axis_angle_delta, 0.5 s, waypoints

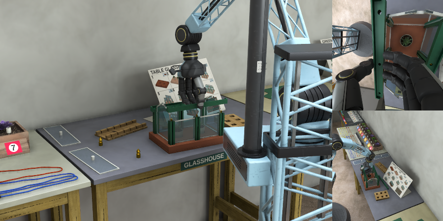R 540 261 184, -20 -6 -98, 93 31 -21, 18, tips 0 -45 177, 30 -3 167, 0 -3 167, -30 -3 167. Base. Camera -1418 648 792, 94 -13 -31, -14 -99 -1

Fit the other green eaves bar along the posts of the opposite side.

position: 0.0 0.0 -1.1; rotation: 0.22 0.91 0.36 0.2; gripper: 0.4; thumb: 0.0 1.1 -0.1; index: 0.0 -0.4 -0.2; middle: 0.0 -0.4 -0.3; ring: 0.0 -0.4 -0.2
base: 0.0 0.0 0.0
